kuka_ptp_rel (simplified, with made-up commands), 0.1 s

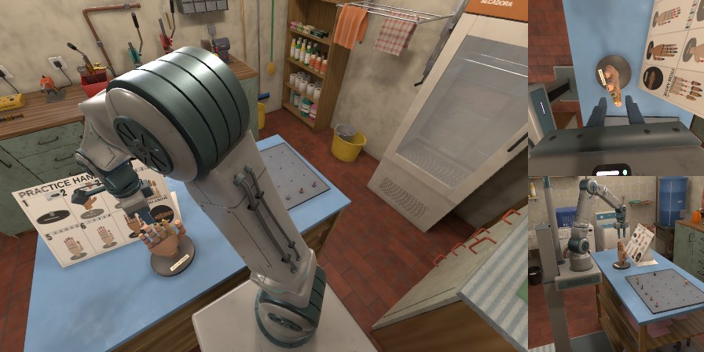R joints -37 17 -7 112 3 52 -66, 439 233 261, 1 1 -100, 100 9 1, 33. Torso joints 606. Base. Camera -9 110 777, 58 -35 -74, -51 -86 0

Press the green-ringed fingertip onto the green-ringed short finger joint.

PTP_REL {A1 1.72, A2 0.97, A3 -1.89, A4 0.25, A5 1.40, A6 -1.06, A7 4.02}
GRIP(33.2)
